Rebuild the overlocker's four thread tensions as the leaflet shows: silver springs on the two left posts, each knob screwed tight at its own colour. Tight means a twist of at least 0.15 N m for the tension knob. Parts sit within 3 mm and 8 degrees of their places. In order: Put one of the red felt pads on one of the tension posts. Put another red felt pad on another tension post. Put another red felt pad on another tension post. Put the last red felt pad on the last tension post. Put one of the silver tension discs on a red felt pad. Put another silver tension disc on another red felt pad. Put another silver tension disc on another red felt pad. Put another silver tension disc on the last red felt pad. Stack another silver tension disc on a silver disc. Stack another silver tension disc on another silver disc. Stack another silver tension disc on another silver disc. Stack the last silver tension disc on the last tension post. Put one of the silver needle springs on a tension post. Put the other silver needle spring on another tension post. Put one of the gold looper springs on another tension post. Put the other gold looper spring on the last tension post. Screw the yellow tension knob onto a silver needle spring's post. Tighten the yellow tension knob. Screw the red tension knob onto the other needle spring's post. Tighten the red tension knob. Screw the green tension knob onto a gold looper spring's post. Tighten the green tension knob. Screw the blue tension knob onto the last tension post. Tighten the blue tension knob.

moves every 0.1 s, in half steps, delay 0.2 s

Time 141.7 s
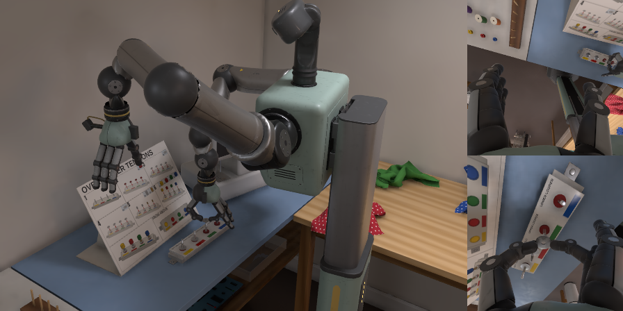C525 R482743637500600500600500490018t500480629i523582643m500515630r477588641e499638700 L433653551500600501540499592126t500576645i523426647m500426647r477426647e473578489

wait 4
R503500503
R505504502
R505506502
R503506501
R503504501
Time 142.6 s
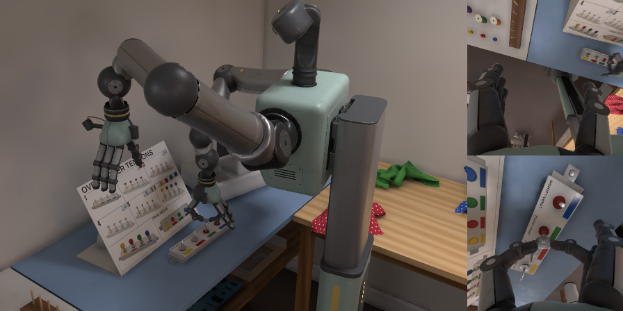C525 R483744637500600500600500490018t500480629i523582643m500515630r477588641e499639700 L433653551500600501540499592126t500576645i523426647m500426647r477426647e473578489

R503504501
R503504501
R503506501
R503506501
R503508501
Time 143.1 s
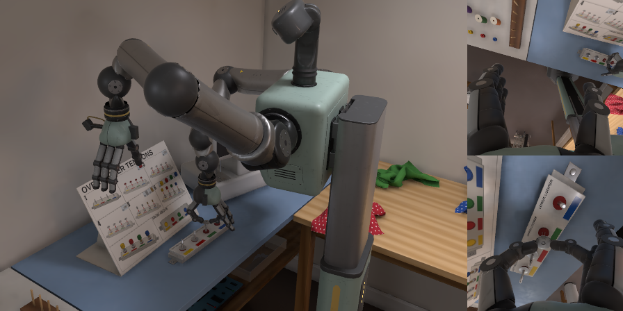C525 R483746637500600500600500490018t500480629i523582643m500515630r477588641e499640700 L433653551500600501540499592126t500576645i523426647m500426647r477426647e473578489

R503510501
R503510501
R503508501
R503508501
R503510501
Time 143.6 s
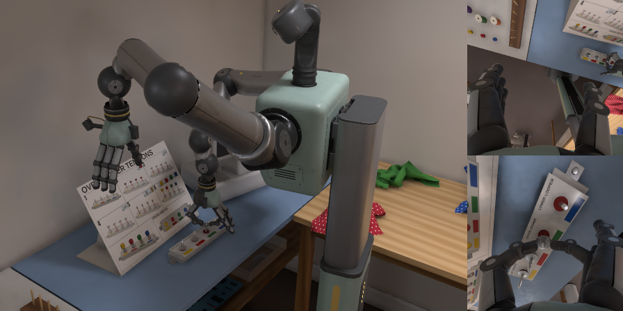C525 R483748637500600500600500490018t500480629i523582643m500515630r477588641e499642699 L433653551500600501540499592126t500576645i523426647m500426647r477426647e473578489

R503498501
hold
hold
hold
hold
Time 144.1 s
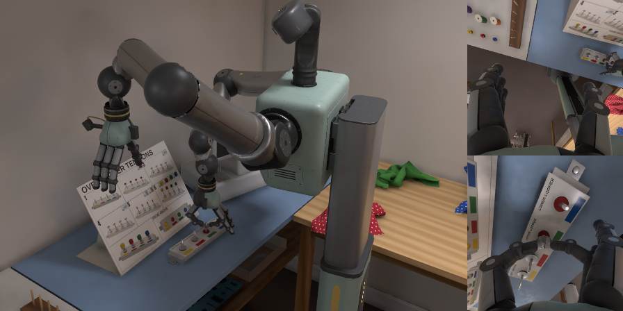C525 R483749637500600500600500490018t500480629i523582643m500515630r477588641e499642699 L433653551500600501540499592126t500576645i523426647m500426647r477426647e473578489

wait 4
R503502501
R503508501
R503512501
R503498501
hold
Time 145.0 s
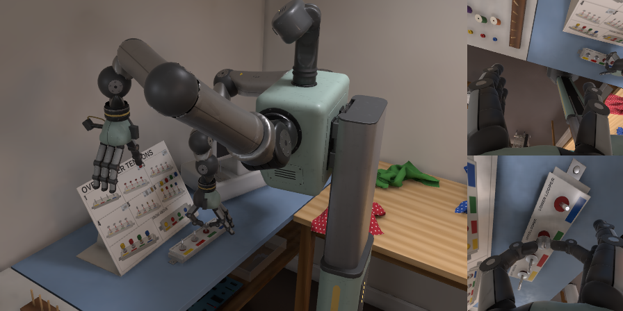C525 R483749637500600500600500490018t500480628i523582643m500516630r477588641e499642699 L433653551500600501540499592126t500576645i523426647m500426647r477426647e473578489

hold
hold
hold
hold
hold
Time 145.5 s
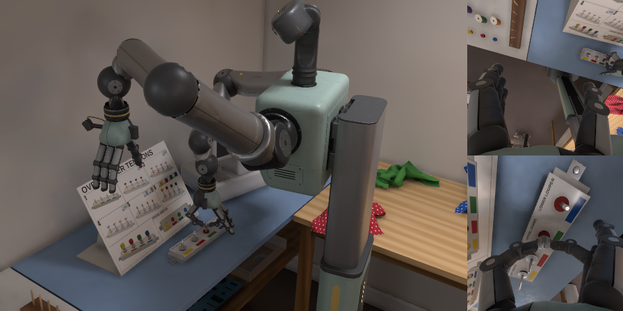C525 R483749637500600500600500490018t500480629i523582643m500515630r477588641e499642699 L433653551500600501540499592126t500576645i523426647m500426647r477426647e473578489

hold
R502502499
R502506499
R503510501
R503508501
R503508501
R503510501
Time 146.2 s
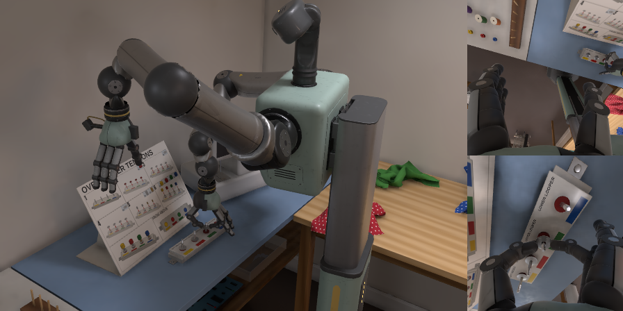C525 R483751637500600500600500490018t500480629i523582643m500515630r477588641e499643699 L433653551500600501540499592126t500576645i523426647m500426647r477426647e473578489

R503510501
R503508501
R503506501
hold
hold
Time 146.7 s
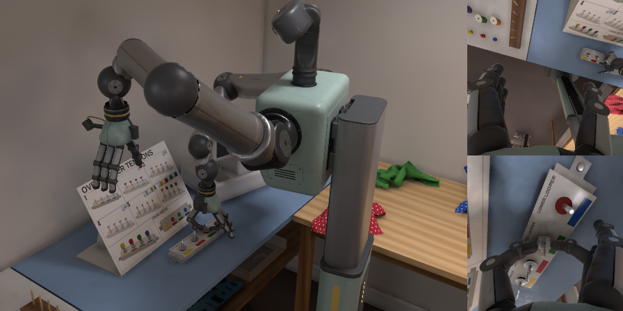C525 R483753637500600500600500490018t500480629i523582643m500515630r477588641e499645699 L433653551500600501540499592126t500576645i523426647m500426647r477426647e473578489

hold
Rt500502499m500497499r500502499
Rt500501500m500499500r500501500
Rt500499500m500501500
hold
Rt500498500m500502500
Rt500498500m500502500
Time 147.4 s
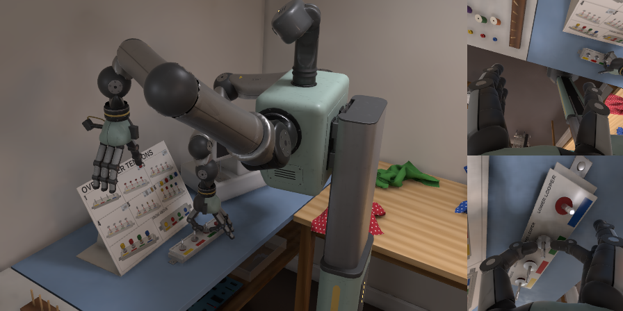C525 R483754637500600500600500490019t500479629i523582643m500516630r477588641e499645699 L433653551500600501540499592126t500576645i523426647m500426647r477426647e473578489

Rt500494500i500503499m500506500r500503498
Rt500493500i500511494m500508500r500507495
Rt500495500i500513492m500507500r500512491
Ri500512491m500505500r500510493
Ri500510492r500506496
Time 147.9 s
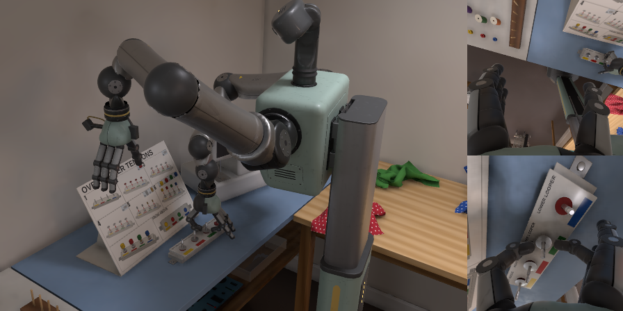C525 R483754637500600500600500490030t500474629i523589640m500522630r477590639e499645699 L433653551500600501540499592126t500576645i523426647m500426647r477426647e473578489

Ri500508494r500504496
Rr500505495
Rr500504496
Rr500504497
hold
R502488499t500501500
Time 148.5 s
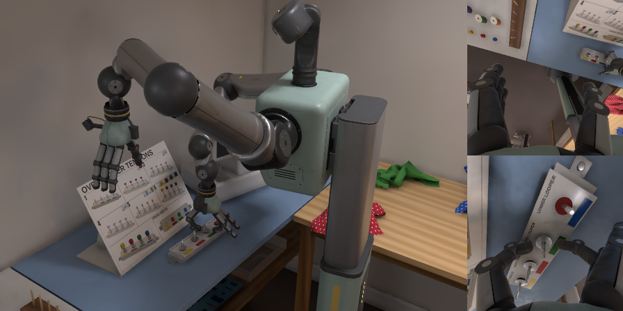C525 R483754637500600500600500490036t500472629i523602629m500526631r477597634e499645699 L433653551500600501540499592126t500576645i523426647m500426647r477426647e473578489

R503470501r500504496
R508446507
R516420521r500504496
R533416544r500502498
R553432568
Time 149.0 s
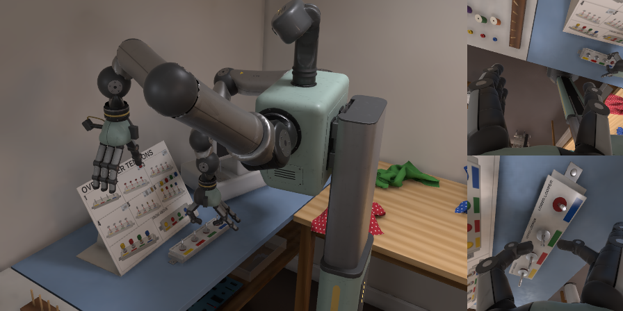C525 R484742639500600500600500490035t500473629i523602630m500526631r477599633e501638702 L433653551500600501540499592126t500576645i523426647m500426647r477426647e473578489

R566452589e581456582
R572468597e595464580
R573478599r500502498
R572488597500498500500
R575494598
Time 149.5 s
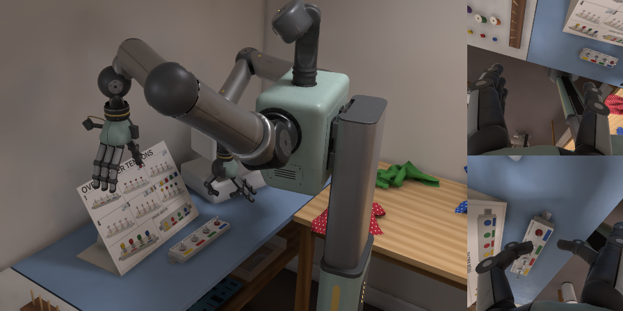C525 R501730662499600500600501490035t500473629i523602630m500526631r477597634e524627724 L433652552500600501540499592126t500576645i523426647m500426647r477426647e473578489

R575498598
R575500598
R579500594
R584498589502500499500
R589498585
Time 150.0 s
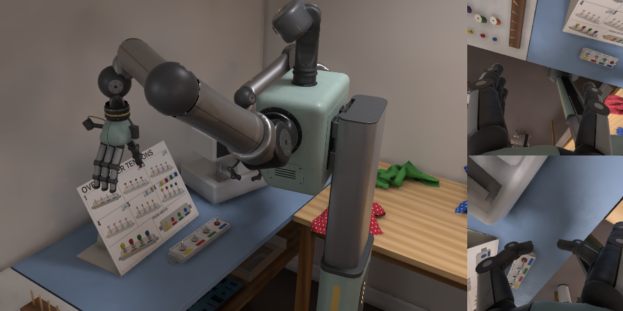C525 R519729686499600499600501491035t500473629i523602630m500526631r477596635e560628735 L433652552500600501540499592126t500576645i523426647m500426647r477426647e473578489

R593500581
R595500575
R595500575e632502438
R594500578e606478439
R590498587
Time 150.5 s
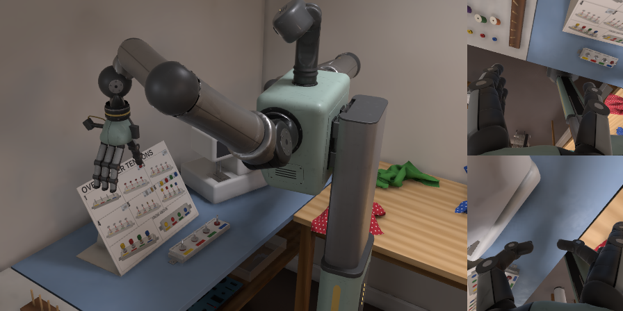C525 R546729711499600499600501491035t500473629i523602630m500526631r477596635e613633724 L433652552500600501540499592126t500576645i523426647m500426647r477426647e473578489

R577498593
R567498599
R557500608e518496485
R545504609e493504503
R539510612502500499500e483506516
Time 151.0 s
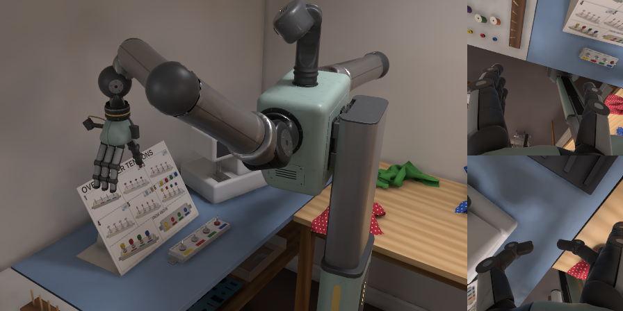C525 R565729734499600499600501491035t500473629i523602630m500526631r477596635e627628713 L433652552500600501540499592126t500576645i523426647m500426647r477426647e473578490

R536520609
R536532609
R534540605502498499500
R531546598
R526552578
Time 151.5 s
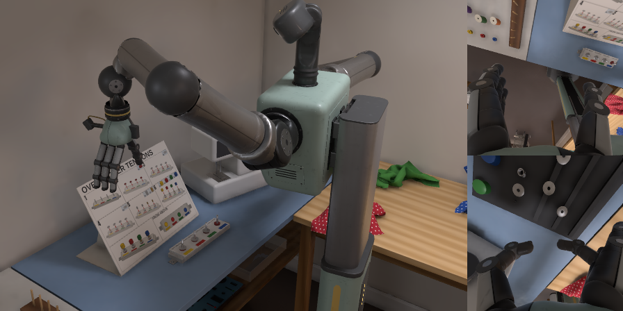C525 R575735765500600499600500491035t500473629i523602630m500526631r477596635e622629718 L433652552500600501540499592126t500576645i523426647m500426647r477426647e473578490

R516556550
R508550523
R502538505
R501520497
R501506497
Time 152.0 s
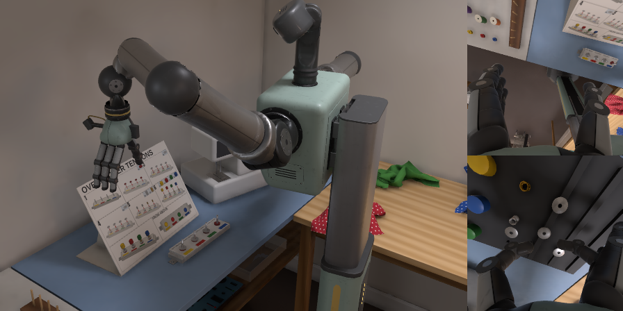C525 R580750781500600499600500492035t500473629i523602630m500526631r477596635e607632727 L433652552500600501540500592126t500576645i523426647m500426647r477426647e473578489

hold
R501498497
hold
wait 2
R498496495
hold
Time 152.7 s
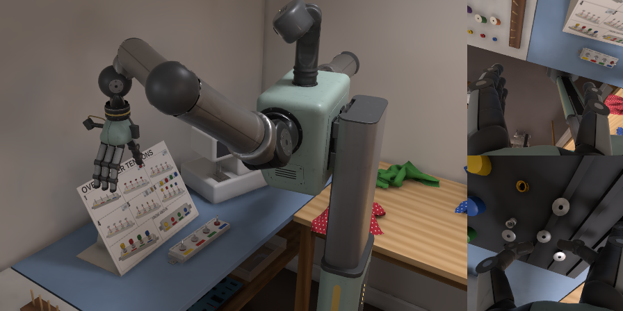C525 R580751781500600500600500492035t500473629i523602630m500526631r477596635e605633728 L433652552500600501540500592126t500576645i523426647m500426647r477426647e473578489

hold
R501498497
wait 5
R501506497
R501516497
R502518499
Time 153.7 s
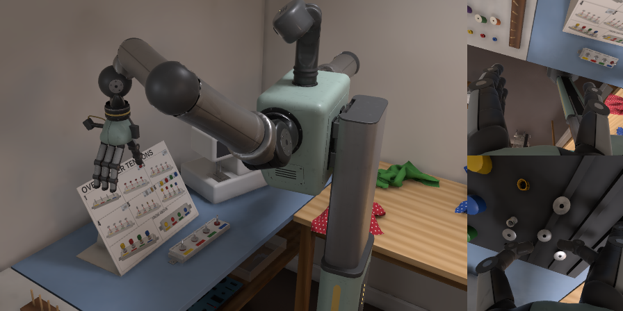C525 R579752781500600500600500492035t500473629i523602630m500526631r477596635e605632728 L433652552500600501540500592126t500576645i523426647m500426647r477426647e473578489

R502516499
R501512497
R501508497
hold
hold
